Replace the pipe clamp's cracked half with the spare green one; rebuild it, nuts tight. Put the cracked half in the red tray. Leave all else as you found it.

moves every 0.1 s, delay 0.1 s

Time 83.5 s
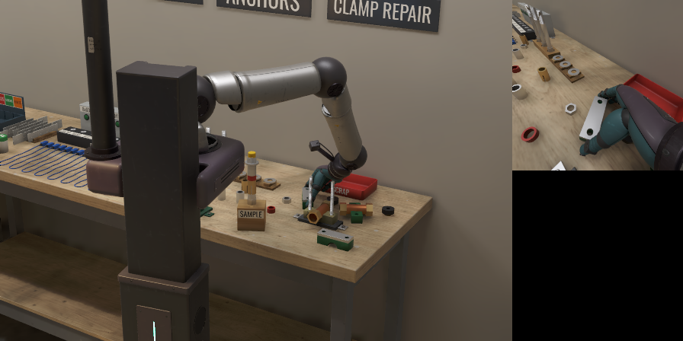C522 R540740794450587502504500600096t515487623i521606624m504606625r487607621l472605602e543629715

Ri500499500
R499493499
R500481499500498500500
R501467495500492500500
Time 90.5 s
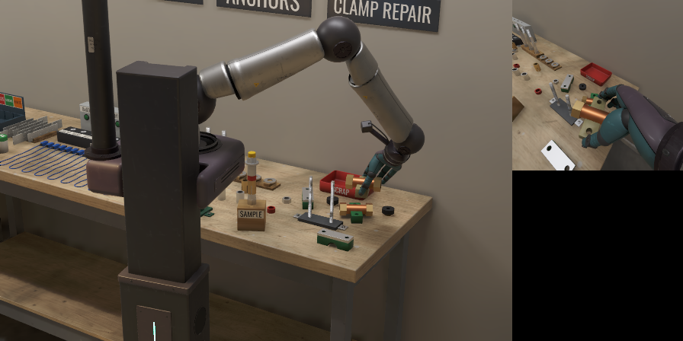C522 R575710742455588514529500596085t515499625i521600625m504600625r487594622l472595607e545598680

R508549489500523500500
R504555494500513499500
R501556498t505549494i498468501
R499552499
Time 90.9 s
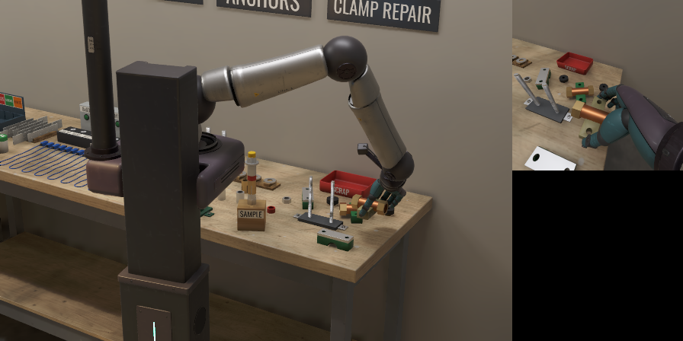C522 R579728739460588525552500585085t515499625i521600625m504600625r487594622l472595607e550610671

R498542499
R498530499
R499517499
Rt501549494
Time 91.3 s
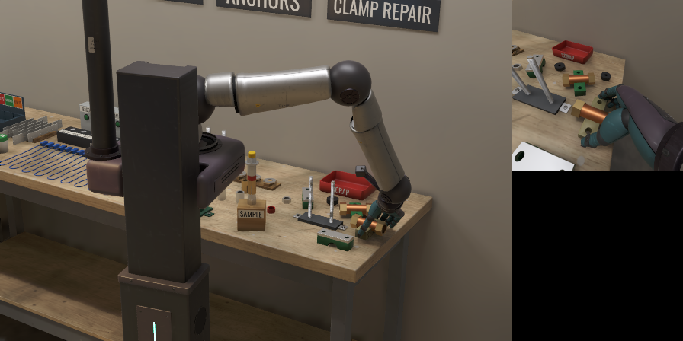C522 R578739739460588525553500585085t517499625i520600625m504600625r487594622l472595607e551621671

hold
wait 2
R499500500t500525500i500483502m500491500
Rt501500500i500499500m500499500
Rt500498500i500502500m500502500r500502500l500502499
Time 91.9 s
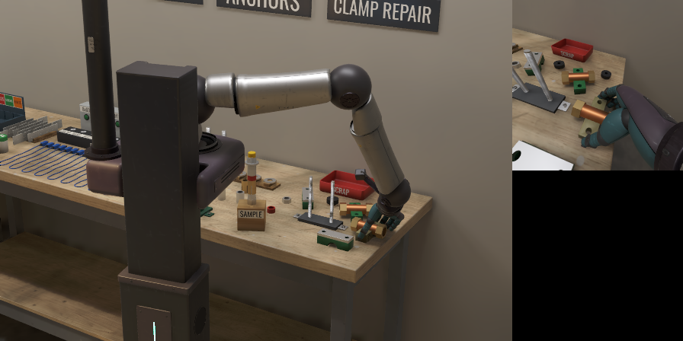C522 R579740739461589525553500585086t516498625i520600625m503600625r487594622l472595607e552622670

Rt501497500i500504500m500504500r500505500l500504498
Rt500495499i500505499m500506500r500513500l500509495
Rt500493498r500513500
Rt499494499i501502500m501502500r500511499
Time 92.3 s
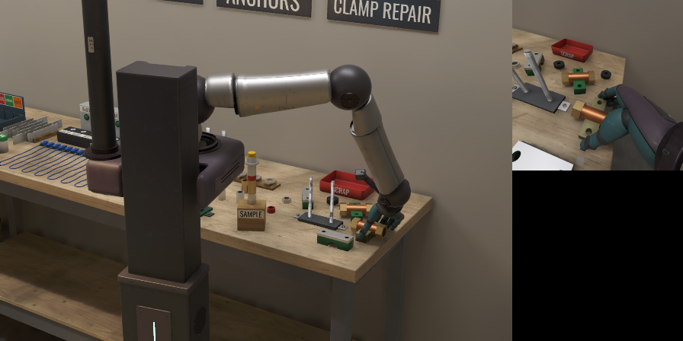C522 R579740739461588525553500585096t516493624i520605624m503605625r488603622l472601604e552622671

Rr500502500l500501500
Rr500498500l500499501
Rl500501500
R499494500499497499500
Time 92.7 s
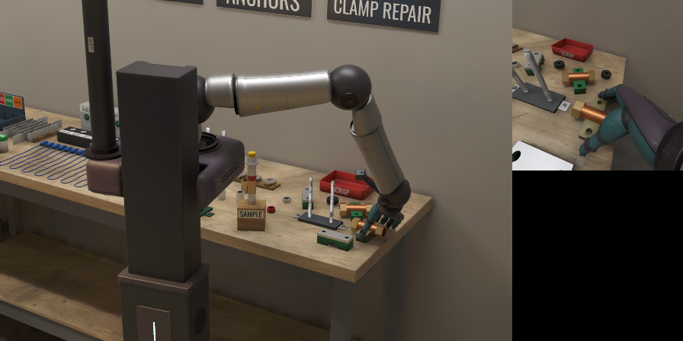C522 R579740739460588525553500585096t516488623i521605625m504606625r488607622l472604603e552622671

R499485500499493498500l500501500e499486512
R498478501498481495500
R498476503496465490500
R498478503496451485500
